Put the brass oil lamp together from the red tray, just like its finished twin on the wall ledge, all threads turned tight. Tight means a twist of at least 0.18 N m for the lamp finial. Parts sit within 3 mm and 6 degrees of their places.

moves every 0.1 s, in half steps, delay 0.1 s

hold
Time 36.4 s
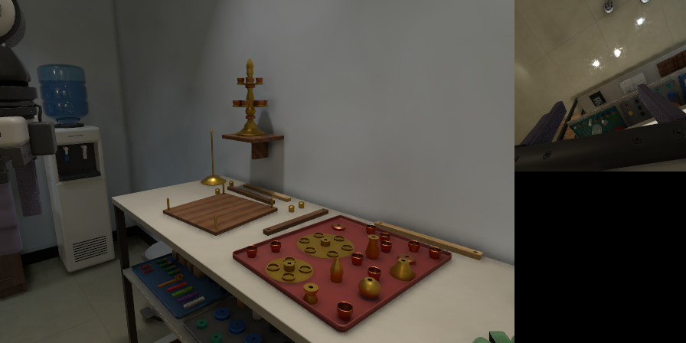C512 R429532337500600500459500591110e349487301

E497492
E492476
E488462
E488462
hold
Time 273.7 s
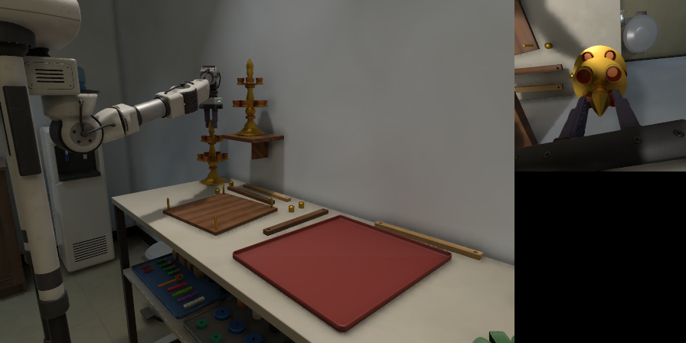C512 R449528614500600500414500551038e437495529

R500498500501382498500
R500500500500382500500
R500502500500382500500e501498498
R500500500500382500500
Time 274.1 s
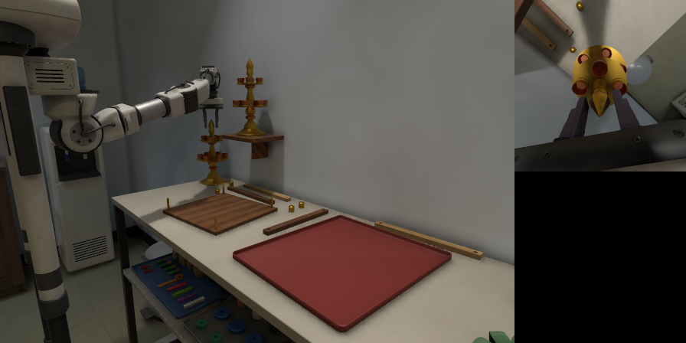C512 R449528614500600500405500468038e437495529

R500498500500382500500
R500500500500382500500
R500502500500382500500e501498498
R500500500500382500500
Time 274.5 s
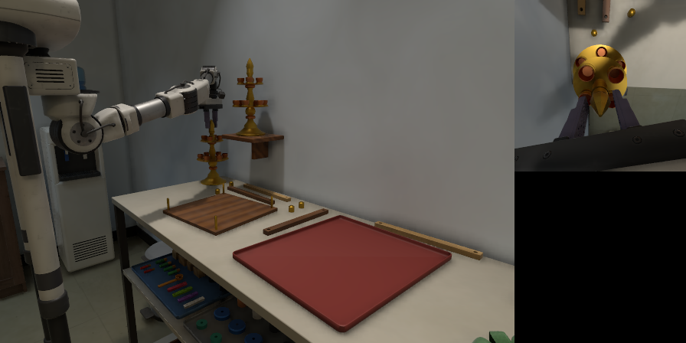C512 R449528614500600500462500407038e437496529

R500498500500390500477
R500500500500430500500
hold
R500500500
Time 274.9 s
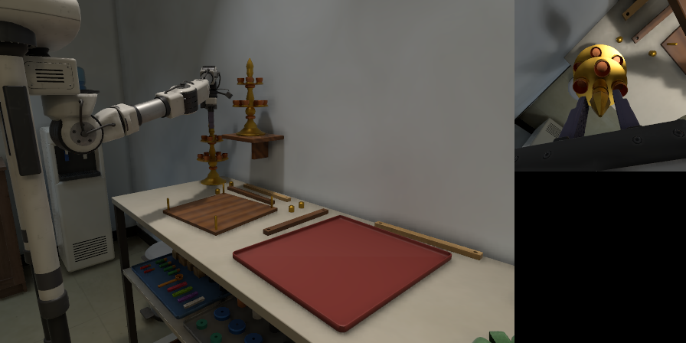C512 R449528614500600500524500403038e437496529

R500500500500500500500
hold
hold
hold
R500500500500544500500
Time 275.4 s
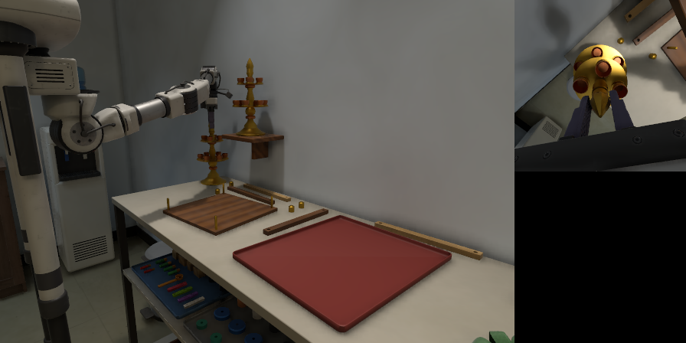C512 R449528614500600500524500403029e437496529

R500500500500586500500e501496494
R500500500500606500500
R500500500500608500500
R500500500500608500500
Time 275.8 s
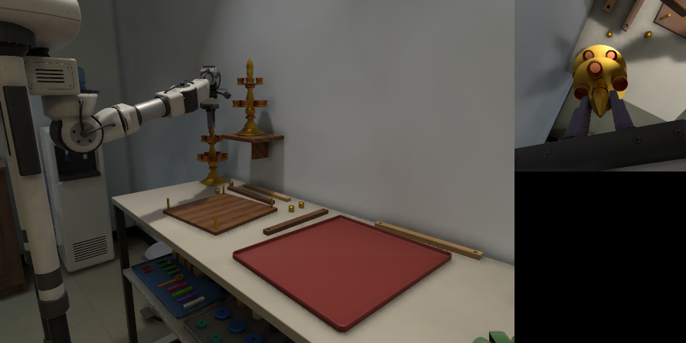C512 R449528614500600500466500406029e437495529

R500500500500608500500e501498498
R500500500500608500500
R500500500500608500500
R500500500500608500500e501498498
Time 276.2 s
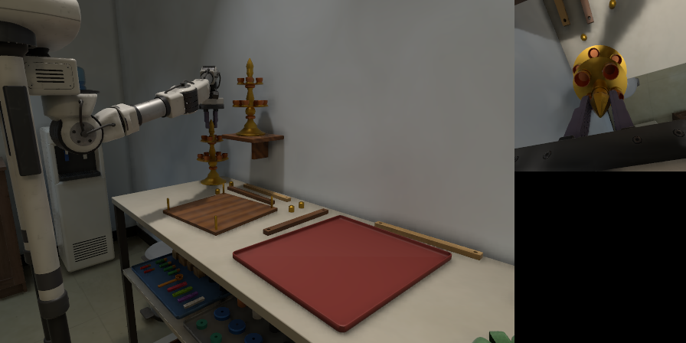C512 R449528614500600500409500458029e438496529

R500500500500608500500
R500500500500608500500
R500500500500608500500
R500500500500608500500e501496498
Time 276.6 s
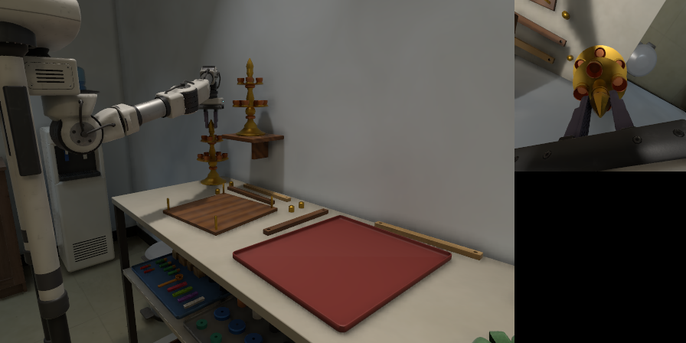C512 R449528614500600500406500534029e438496529

R500500500500608500500
R500500500500608500500
R500500500500608500500
R500500500500608500500e499496502
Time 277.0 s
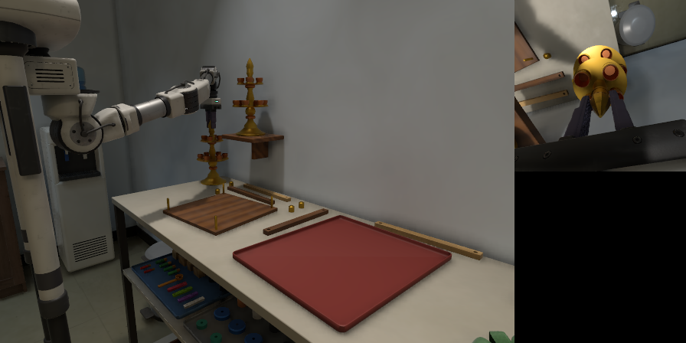C512 R449528614500600500457500590029e438496529

R500500500500608500500
R500500500500608500500
R500500500500608500500
R500500500500608500500e499496502
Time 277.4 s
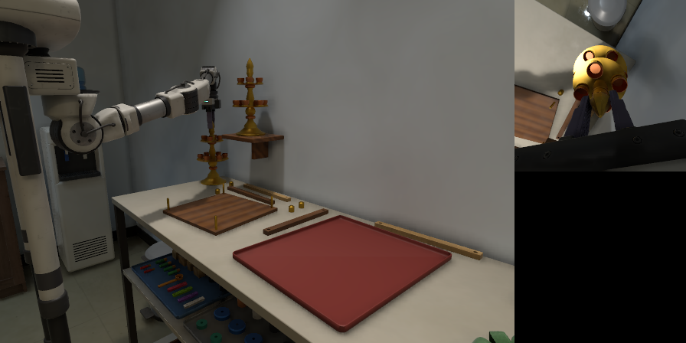C512 R449528614500600500534500594029e438496529

R500500500500608500500
R500500500500608500500
R500500500500600500510
R500500500500564500509e499496497
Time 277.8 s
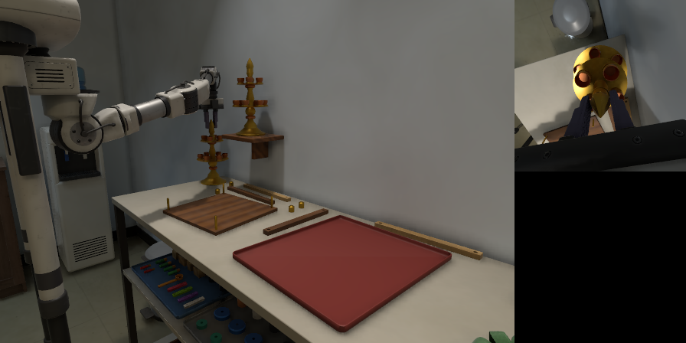C512 R449528614500600500590500543029e437496529

R500500500500526500500
hold
hold
hold
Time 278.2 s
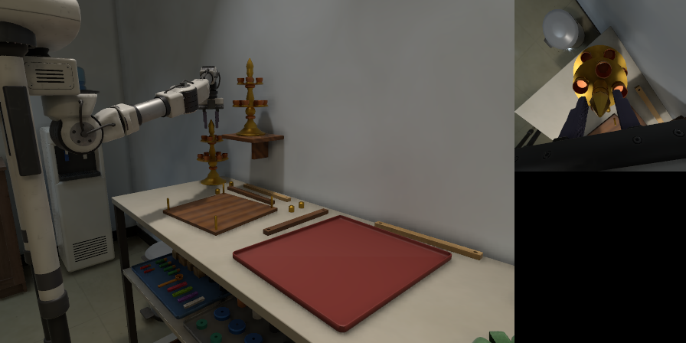C512 R449528614500600500597500525038e437495529

hold
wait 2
R500500500500456500500
R500500500500412500500
R500500500500394500500
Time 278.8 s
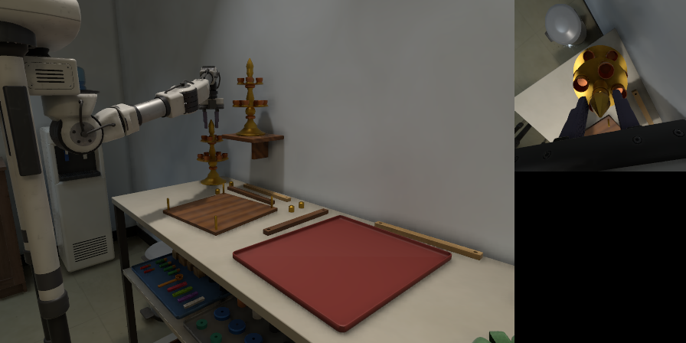C512 R449528614500600500585500553038e437496529

R500500500500392500500e501498498
R500500500500392500500
R501500498500392500500
R501502498500392500500
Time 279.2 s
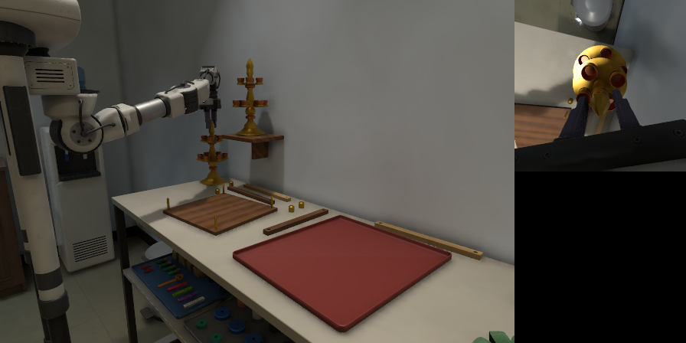C512 R449528614500600500523500597038e438496529

R500500500500392500500e500496500
R500500500500392500500
R500498500500392500500
R500500500500392500500
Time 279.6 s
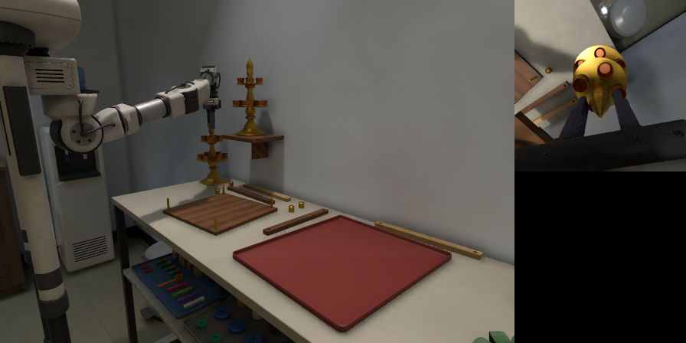C512 R449528614500600500447500585038e438496529

R500500500500392500500e499496502
R500502500500392500500
R501500498500392500500
R500500500500392500500e498498499
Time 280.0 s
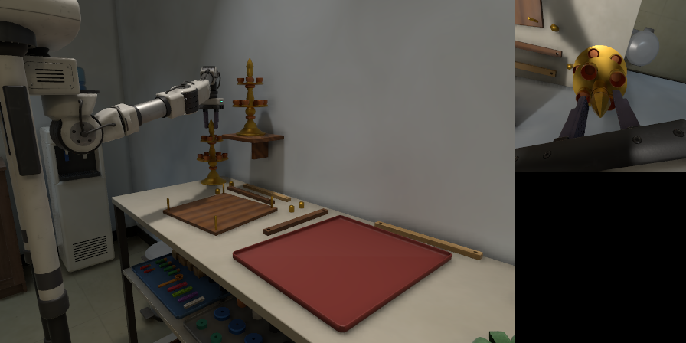C512 R449528614500600500403500523038e438496529

R500500500500400500477
R500500500501436498500
R500500500500474500500
hold
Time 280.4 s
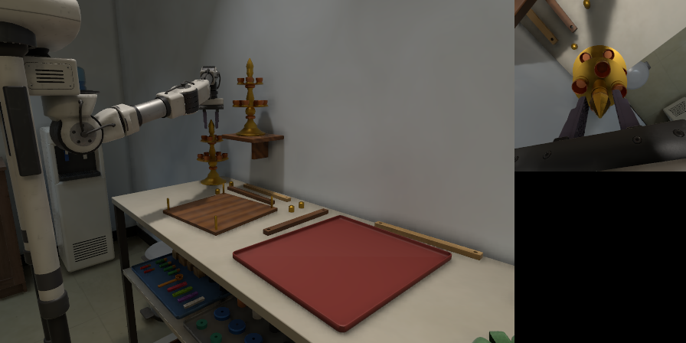C512 R449528614500600500403500475038e438496529

hold
hold
hold
hold
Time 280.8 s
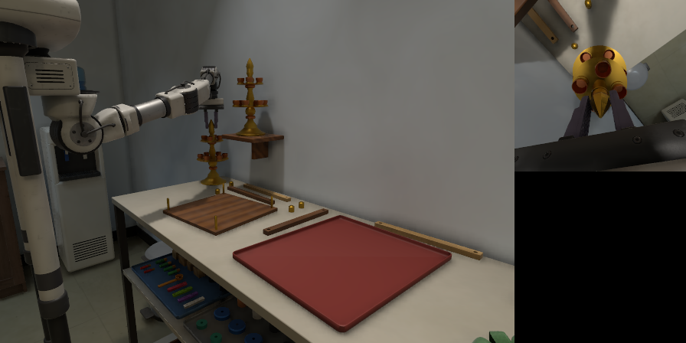C512 R449528614500600500403499475029e438496529

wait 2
R500500500500538500500
R500500500500574500500
R500500500500590500500e501496503
R500500500500590500500
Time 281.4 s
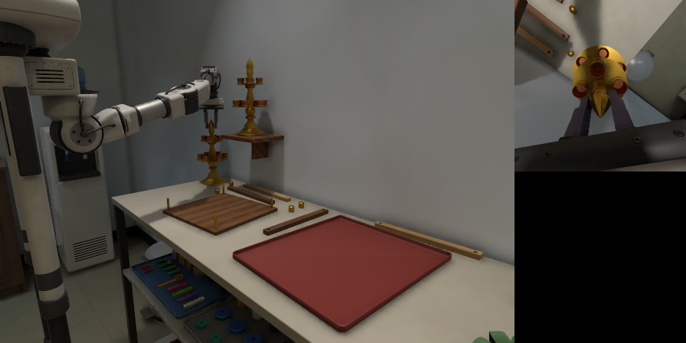C512 R449528614500600500401500516029e438496529

R500500500500590500500
R502500501498590499500
R502500501498590499500e496496500
R502500501500592500500
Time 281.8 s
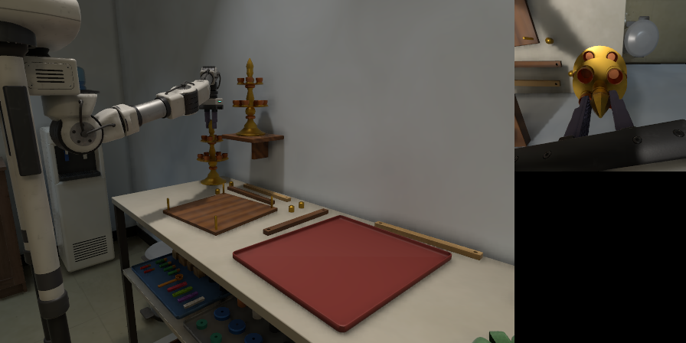C512 R449528614499600500432500573029e438496529

R502500501501592498500
R502500501500584500500
R502500501500554500500
hold
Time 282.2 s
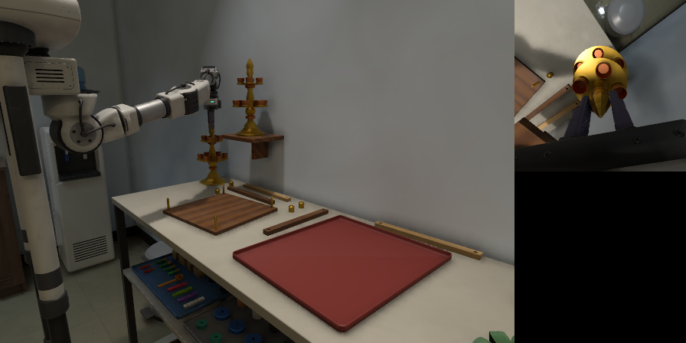C512 R449528614500600500480500598029e438496529

hold
R500500500500502500500
hold
hold
R502500501500514500500
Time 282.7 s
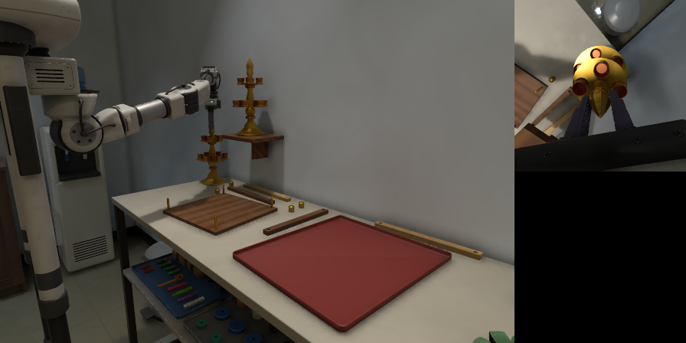C512 R449528614500600500482500598029e438496529

R502500501500528500500e498492499
R502500501500534500500
R500500500500532500500
R500500500500522500500
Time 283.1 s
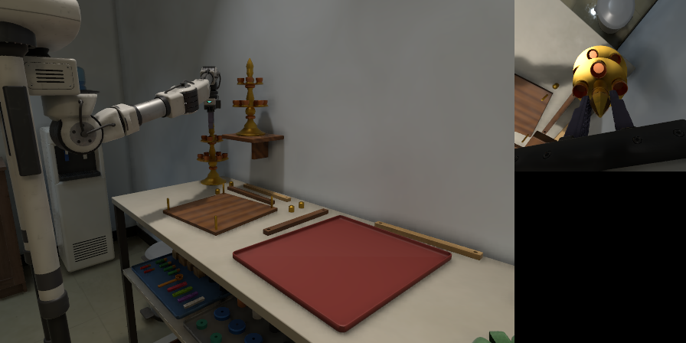C512 R449528614500600500502500600029e438495529

hold
hold
R500500500500502500515
R500496500
R500474500
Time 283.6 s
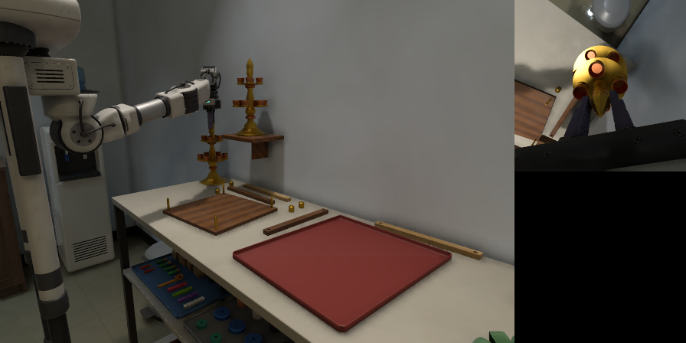C512 R449528614500600500506500600029e438496529

R498446499498502499516
R491424491
R484430480500500500504
R473454458e539480458
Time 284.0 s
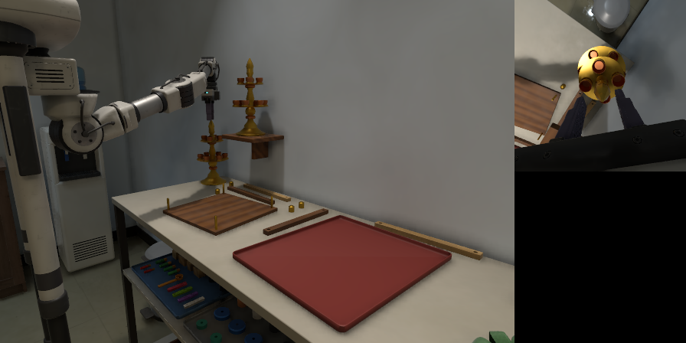C512 R447515612500600500507500600049e434489530

R460478437e567486432
R445492417500500500505e575488418
R433496401e568476405
R428498391499500502505e558472404
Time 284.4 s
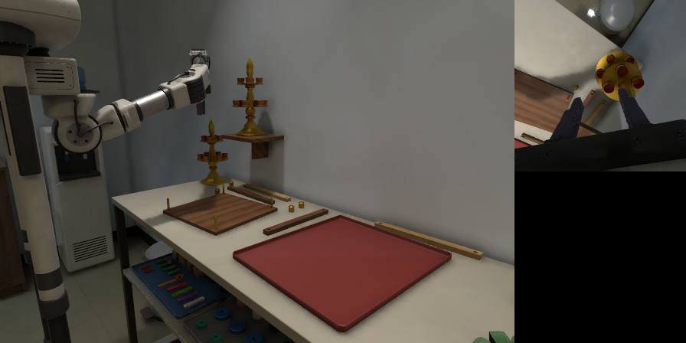C512 R437512596501600501507499600054e449485513

R428500391e546480416
R437500408
R455500432
R472502459
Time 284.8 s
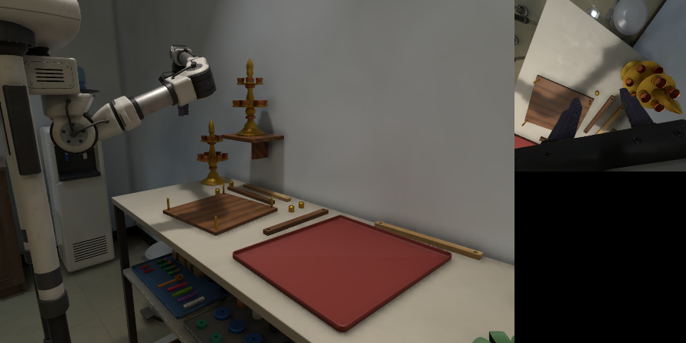C512 R424512577501600501507499600059e456483499

R487502482
hold
hold
hold
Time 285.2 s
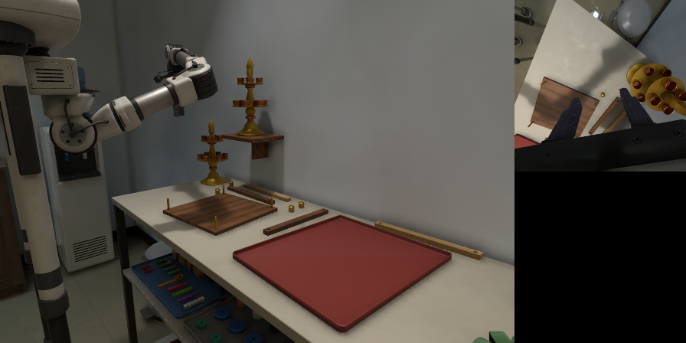C512 R423512575500600500507500600059e457483498

hold
hold
hold
hold
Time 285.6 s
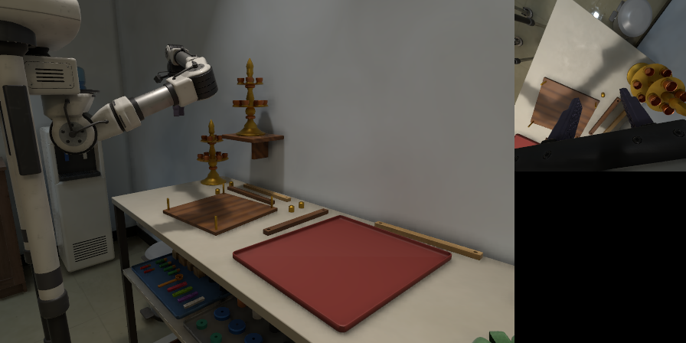C512 R423512575500600500507500600059e457483498

hold
hold
hold
hold
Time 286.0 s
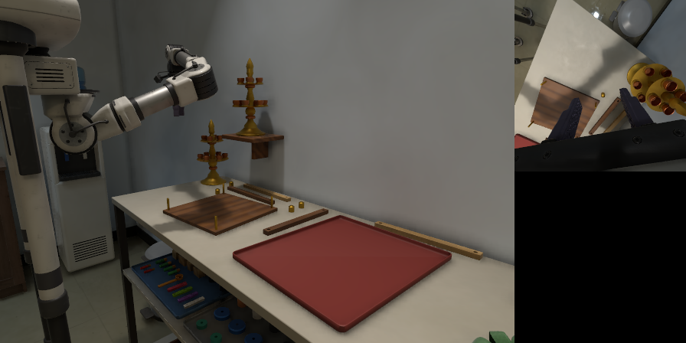C512 R423512575500600500507500600059e457483498

done
